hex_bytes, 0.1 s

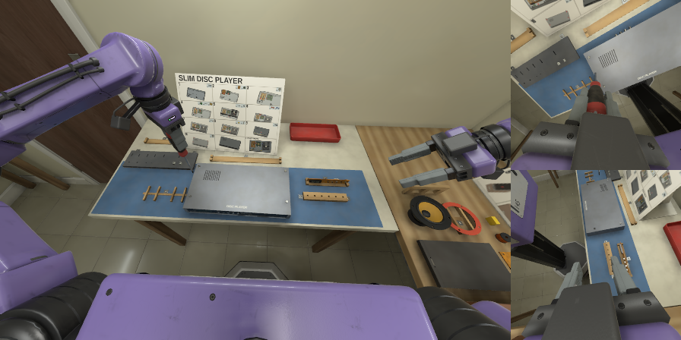R 344 332 227, -70 71 5, 7 0 100, 55. L -222 354 342, 0 100 1, 76 0 -65, 30. Base. Head 2 55. Camera 590, 0 82 57, 100 0 0

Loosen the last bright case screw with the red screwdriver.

8008008008008008006A67D78418037FE809AAAFFF800800800800800
